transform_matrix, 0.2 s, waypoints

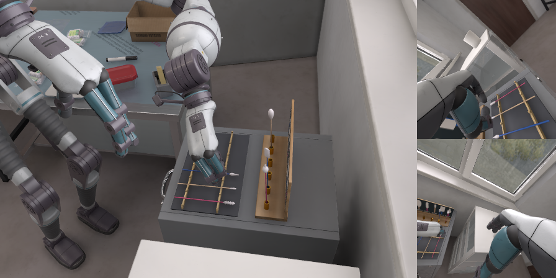R 679 -143 1111, 0 0 -100, 100 0 0, 119, tips 21 -14 152, 30 130 154, 6 130 155. L 752 81 812, 36 9 -93, -58 80 -15, 3, tips 24 -42 133, 26 -75 136, 9 -54 92. Camera 1100 -391 1492, -44 57 -69, 82 56 -7
right matrix: 0.000 1.000 0.000 0.679 1.000 0.000 0.001 -0.143 0.001 0.000 -1.000 1.111; gripper: 0.119; thumb: 0.021 -0.014 0.152; index: 0.030 0.130 0.154; middle: 0.006 0.130 0.155
left matrix: -0.728 -0.581 0.363 0.752 -0.593 0.800 0.092 0.081 -0.344 -0.148 -0.927 0.812; gripper: 0.003; thumb: 0.024 -0.042 0.133; index: 0.026 -0.075 0.136; middle: 0.009 -0.054 0.092

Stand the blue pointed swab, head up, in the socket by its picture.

right matrix: 0.001 1.000 0.000 0.679 1.000 -0.001 0.001 -0.143 0.001 0.000 -1.000 1.111
left matrix: -0.782 -0.590 0.200 0.726 -0.602 0.799 0.003 0.087 -0.161 -0.118 -0.980 0.804; thumb: 0.024 -0.041 0.133; middle: 0.009 -0.054 0.093
